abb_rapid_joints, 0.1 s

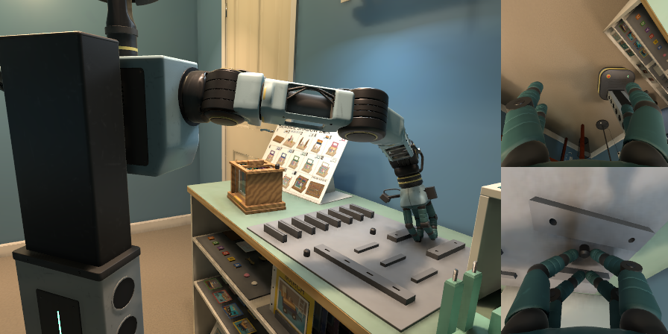R joints 70 78 -93 63 74 -72 15, 378 -681 851, -15 -34 -93, 92 -39 -1, 15, tips 19 -16 131, 19 16 132, -19 9 131, -19 -6 132. L joints -3 103 22 106 108 -104 111, 385 421 1133, 0 0 -100, 0 -100 0, 112, tips 19 66 131, 19 -66 131, -19 -66 131, -19 66 131. Torso joints 712. Base. Camera -537 -507 1203, 92 33 -21, 34 -94 2
T_ROB_R: MoveAbsJ [69.6,78.2,-93.2,62.9,74.4,-71.9,14.5], vmax, fine, tool0;
T_ROB_R: g_MoveTo 15.3;
T_ROB_R: Set_thumb [18.6,-15.8,131.2];
T_ROB_R: Set_index [18.6,15.7,131.5];
T_ROB_R: Set_middle [-18.6,9.0,131.3];
T_ROB_R: Set_ring [-18.6,-6.5,131.5];
T_ROB_L: MoveAbsJ [-2.6,103.3,21.6,105.8,108.4,-103.9,110.9], vmax, fine, tool0;
T_ROB_L: g_MoveTo 111.7;
T_ROB_L: Set_thumb [18.6,66.1,131.1];
T_ROB_L: Set_index [18.6,-66.1,131.0];
T_ROB_L: Set_middle [-18.6,-66.1,131.0];
T_ROB_L: Set_ring [-18.6,66.1,131.0];
Set_torso [712.0];
Set_base [0.0,0.0,0.0];

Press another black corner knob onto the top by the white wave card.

T_ROB_R: g_MoveTo 9.6;
T_ROB_R: Set_thumb [18.6,-12.8,130.2];
T_ROB_R: Set_index [18.6,9.7,129.5];
T_ROB_R: Set_middle [-18.6,4.6,129.4];
T_ROB_R: Set_ring [-18.6,-1.1,129.6];
